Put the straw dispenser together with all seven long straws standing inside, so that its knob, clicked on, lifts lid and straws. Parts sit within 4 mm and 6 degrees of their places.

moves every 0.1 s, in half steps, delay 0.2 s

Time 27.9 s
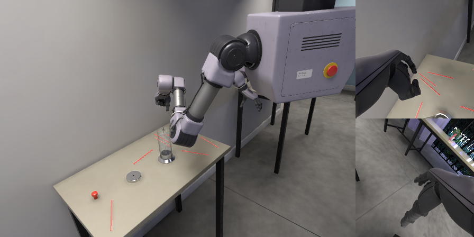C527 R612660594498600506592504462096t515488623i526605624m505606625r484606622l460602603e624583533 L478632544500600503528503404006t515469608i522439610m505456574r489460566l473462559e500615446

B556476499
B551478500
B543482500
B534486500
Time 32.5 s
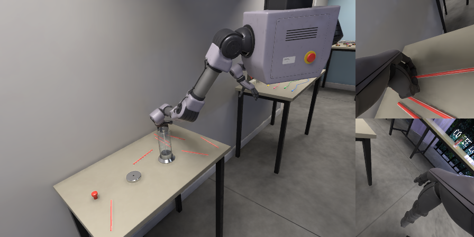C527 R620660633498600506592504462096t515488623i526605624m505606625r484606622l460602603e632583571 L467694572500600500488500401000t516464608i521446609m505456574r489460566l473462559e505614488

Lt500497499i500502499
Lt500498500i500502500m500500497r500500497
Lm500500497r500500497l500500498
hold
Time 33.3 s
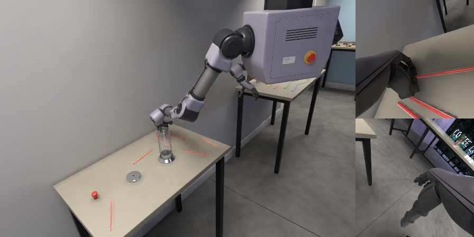C527 R620660633498600506592504462096t515488623i526605624m505606625r484606622l460602603e632583571 L467695571500600500488500401000t515463607i521447609m505456568r489460560l473462555e505614488

L508450481488494514500t501498499
L513440475485492521500
L516436470483490527500t501497499
L517432468487486532500
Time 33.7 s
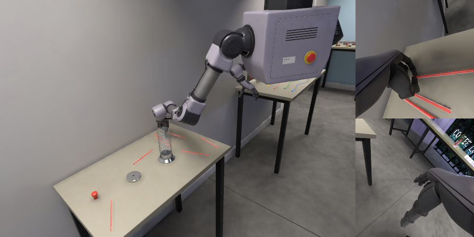C527 R620660633498600506592504462096t515488623i526605624m505606625r484606622l460602603e632583571 L468686568493599493491492401000t516463607i521447609m505456567r488459559l472461554e506615481

L515430469490484535500
L513430468493484534500
L510430468496484534500
L508428464496482534500
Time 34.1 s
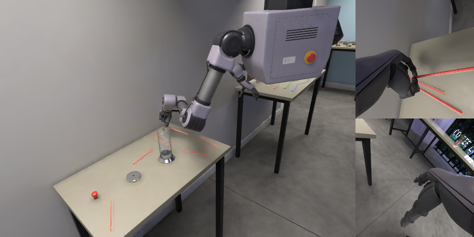C527 R620660633498600506592504462096t515488623i526605624m505606625r484606622l460602603e632583571 L470671561470594483505484401000t516463607i521447609m505456567r488459559l472461554e511617471

L506426460498480535500
L503430458499478533500
L502432455499478533500
L503430451499478533500
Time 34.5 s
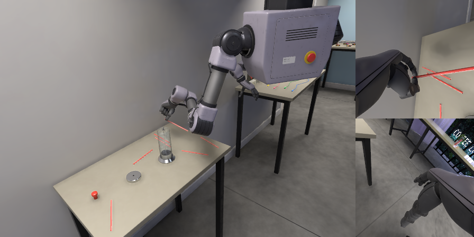C527 R620660633498600506592504462096t515488623i526605624m505606625r484606622l460602603e632583571 L471655552451584477522486403000t516463607i521447609m505456567r488459559l472461554e519619464

L504432446497476532500
L502434445497474529500
L503434443495474531500
L504438442495474531500
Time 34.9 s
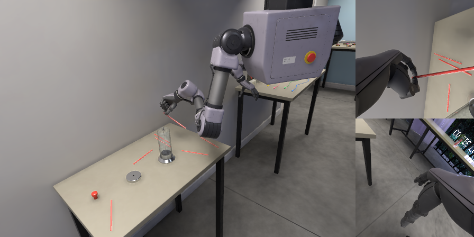C527 R620660633498600506592504462096t515488623i526605624m505606625r484606622l460602603e632583571 L471639541438571467541493409000t516463607i521447609m505456567r488459559l472461554e527621460

L505442440494474530500
L507444441494474530500
L509446442492474529500
L509450445492472529500
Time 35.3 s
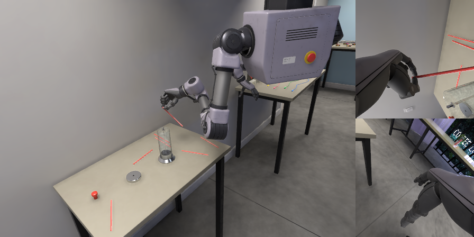C527 R620660633498600506592504462096t515488623i526605624m505606625r484606622l460602603e632583571 L472625528431555453558502418000t516463607i521447609m505456567r488459559l472461554e533622457

L510452448492472529500
L511458454489474529500
L508462457489476529500
L505466465488476531500
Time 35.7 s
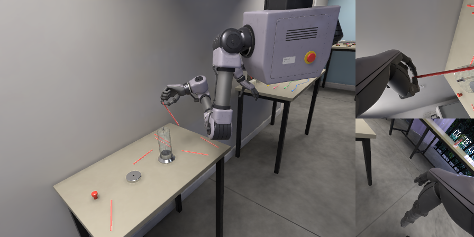C527 R620660633498600506592504462096t515488623i526605624m505606625r484606622l460602603e632583571 L474613516432538437571513431000t516463607i521447609m505456567r488459559l472461554e537622455

L501470471489478529500
L499476480490482528500
L496480485492484526500
L496488492493490517500t500498500
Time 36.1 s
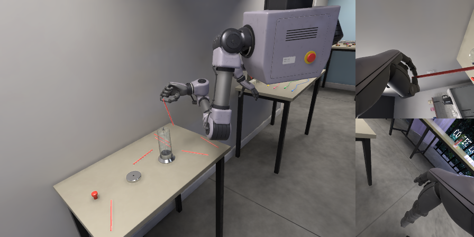C527 R620660633498600506592504462096t515488623i526605624m505606625r484606622l460602603e632583571 L475606508437519424578525442000t516463607i521447609m505456567r488459559l472461554e535621455

L495494497496494509500
hold
hold
hold
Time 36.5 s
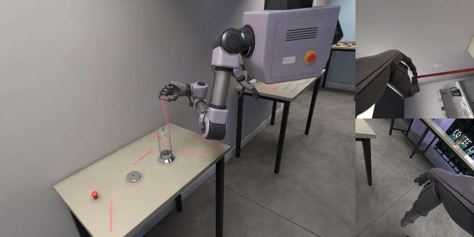C527 R620660633498600506592504462096t515488623i526605624m505606625r484606622l460602603e632583571 L474603506441508420578531446000t515463608i521447609m505456567r488459559l472461554e531621455

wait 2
L502500501501500506500
L503502500503500510500
L504514498502500514500
L504532498503498517500
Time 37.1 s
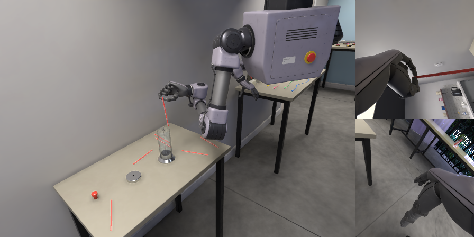C527 R620660633498600506592504462096t515488623i526605624m505606625r484606622l460602603e632583571 L475603506441507420577533446000t515463608i521447609m505456567r488459559l472461554e531621455

L503554500504498512500
L503574500
L501588498
L500592500500500500500
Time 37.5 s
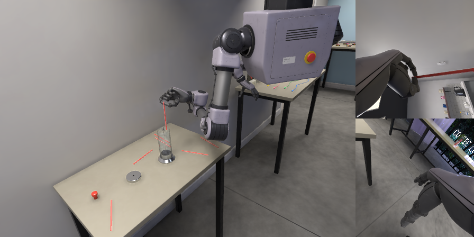C527 R620660633498600506592504462096t515488623i526605624m505606625r484606622l460602603e632583571 L475611506441504419574542448000t515463608i521447609m505456567r488459559l472461554e533621454

L499588502
L500586500
L500576500
L500560500
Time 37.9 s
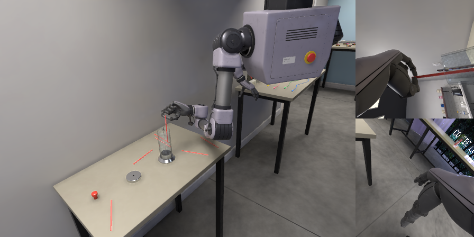C527 R620660633498600506592504462096t515488623i526605624m505606625r484606622l460602603e632583571 L475633506441503419574542448000t515463608i521447609m505456567r488459559l472461554e538622456

L500540500t500499500i500501500
L500524500t500501500i500499500
L500510500
Lt500501500i500499500
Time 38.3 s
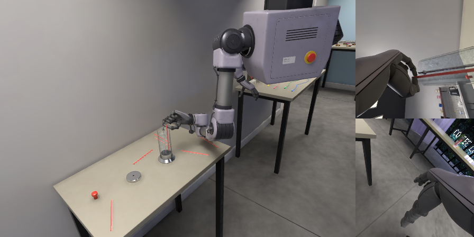C527 R620660633498600506592504462096t515488623i526605624m505606625r484606622l460602603e632583571 L475642506441503419574542448000t515463608i521447610m505456567r488459559l472461554e540623459

Lt500502500i500499500
Lt500503500i500497500
Lt500504500i500495500m500500501r500500501l500500501
Lt500502500i500495500m500500504r500501503l500501503
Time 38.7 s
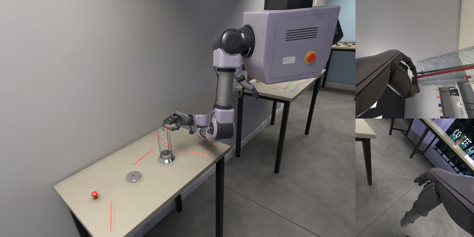C527 R620660633498600506592504462096t515488623i526605624m505606625r484606622l460602603e632583571 L475643506441504419574542448000t515465608i522446609m505456567r488459559l472461554e540623459

Lm500500506r500501505l500501504
Lr500501505l500501504
Lm500500504l500501503
Lr500500502
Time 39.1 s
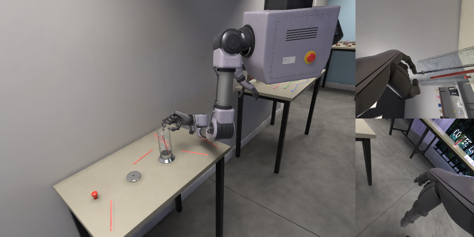C527 R620660633498600506592504462096t515488623i526605624m505606625r484606622l460602603e632583571 L475643506441504419574542448004t515468608i522440609m505456571r489460563l473461557e540623459

Lt500501500i500498500
L500492500
L500482503502500501500
L503476507507498500500
L506474512513496499500
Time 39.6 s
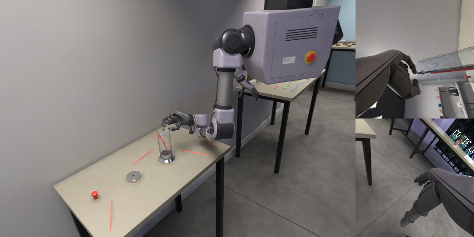C527 R620660633498600506592504462096t515488623i526605624m505606625r484606622l460602603e632583571 L475642506441504419574542448006t515468608i522439609m505456574r489460566l473462559e540623459

L513478519521494498500
L516486526528494498500
L517500531533492499500
L515510535536490498500
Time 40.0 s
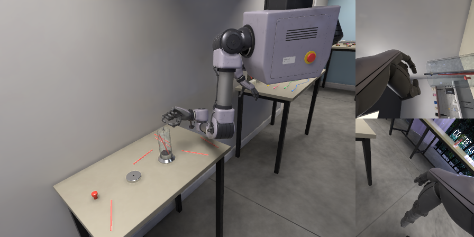C527 R620660633498600506592504462096t515488623i526605624m505606625r484606622l460602603e632583571 L477638508443512418576546454006t515468608i522438609m505456574r489460566l473462559e541624461

L512518535537490496500
L507522535535490495500
L506528533535488495500
L505532535537488496500
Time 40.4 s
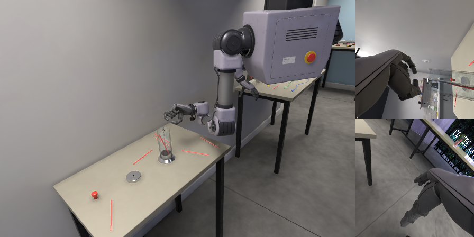C527 R620660633498600506592504462096t515488623i526605624m505606625r484606622l460602603e632583571 L480640516449534421579554472006t515468608i522438609m505456574r489460566l473462559e544625470

L503534534536488498500
L501536530534488497500
L498540528535486495500
L497542525535486495500
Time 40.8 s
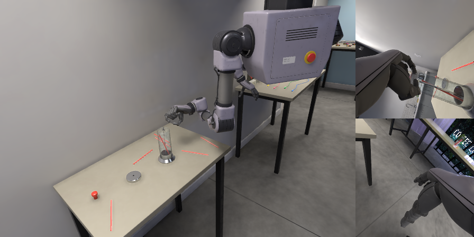C527 R620660633498600506592504462096t515488623i526605624m505606625r484606622l460602603e632583571 L482648523457555429582557495006t515468608i522438609m505456574r489460566l473462559e545626479

L495540521532484496500
L495542518532482496500
L491540516531482497500
L491540513532480496500
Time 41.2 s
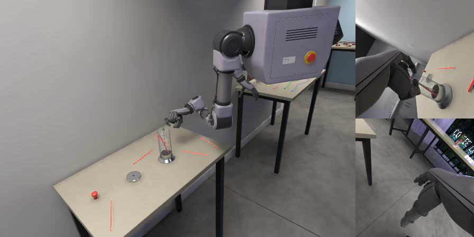C527 R620660633498600506592504462096t515488623i526605624m505606625r484606622l460602603e632583571 L481658530467575442583552521006t515468608i522438609m505456574r489460566l473462559e543625487

L491540509531478495500
L491540506529476496500
L489538505529476496500
L489536502528476495500
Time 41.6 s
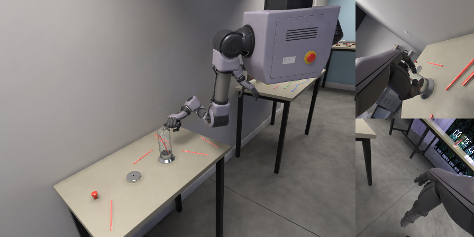C527 R620660633498600506592504462096t515488623i526605624m505606625r484606622l460602603e632583571 L480667532476586455580544542006t515468608i522438609m505456574r489460566l473462559e540625489

L490534500526476494500
L493532500526474494500
L491532499526472494500
L491530499525472496500
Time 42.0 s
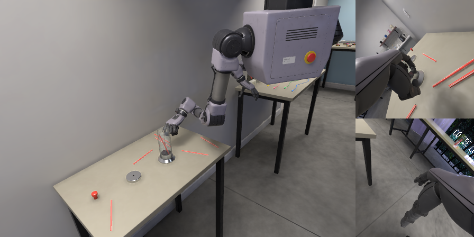C527 R620660633498600506592504462096t515488623i526605624m505606625r484606622l460602603e632583571 L478675533486594470571530563006t515468608i522438609m505456574r489460566l473462559e536624491

L491526499523472494500
L494522498522472493500
L494520498519476494500
L497516498516480494500
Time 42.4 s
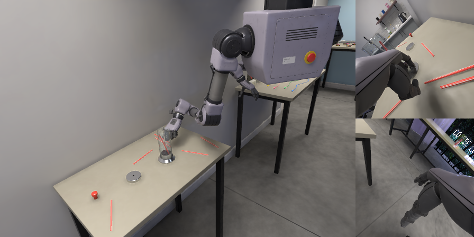C527 R620660633498600506592504462096t515488623i526605624m505606625r484606622l460602603e632583571 L477683534495599489554512583006t515468608i522438609m505456574r489460566l473462559e529623489

L498510499512484496500
L497504500507490497500
L500502500504496498500
hold
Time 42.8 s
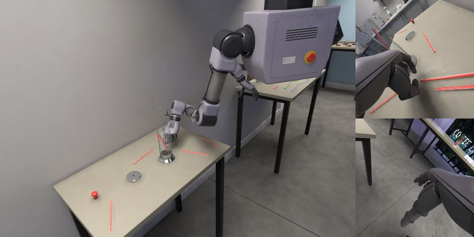C527 R620660633498600506592504462096t515488623i526605624m505606625r484606622l460602603e632583571 L476686534499600499542501591006t515468608i522438609m505456574r489460566l473462559e526622488

hold
hold
hold
L496510502
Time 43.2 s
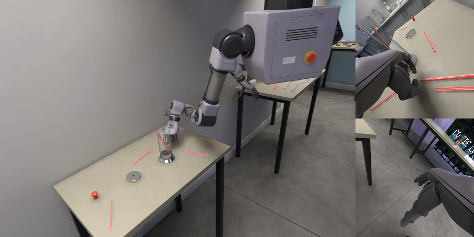C527 R620660633498600506592504462096t515488623i526605624m505606625r484606622l460602603e632583571 L476686534500600500541500591006t515468608i522438609m505456574r489460566l473462559e526622487

L494522505
L494534508
L494538508t500498500i500502500
L498532503t500494500i499505500
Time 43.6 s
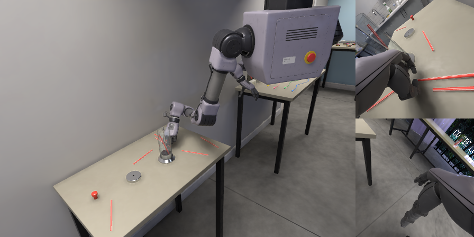C527 R620660633498600506592504462096t515488623i526605624m505606625r484606622l460602603e632583571 L475689535500600500541500591006t515468608i522438609m505456574r489460566l473462559e526622489

L499520502t500495500
Lt500496500i499505500
Li499505500
Lt500499501
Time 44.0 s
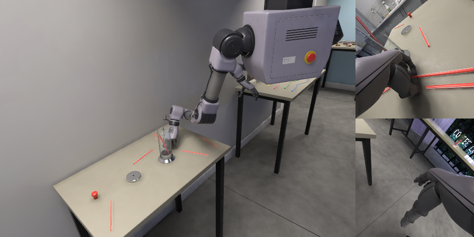C527 R620660633498600506592504462096t515488623i526605624m505606625r484606622l460602603e632583571 L474694536500600500541500591000t515463608i522444609m505456574r489460566l473462559e526621493

Lt500503500i500499500
Lt501500499i500501499m500500499r500500499
Lt501499499m500500497r500500497l500500498
Li500502500
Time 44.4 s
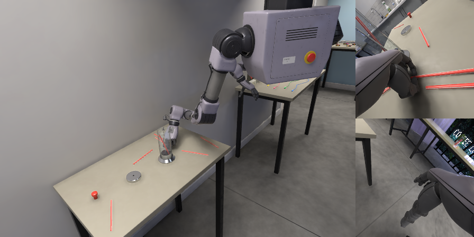C527 R620660633498600506592504462096t515488623i526605624m505606625r484606622l460602603e632583571 L474694536500600500541500591000t515463608i522446609m505456574r489460566l473462559e526622493

Lt500498500m500500497r500500497l500500497
Lm500500497r500500497
Lt500498500m500500497l500500498
Li500502500m500500497r500499498l500499498
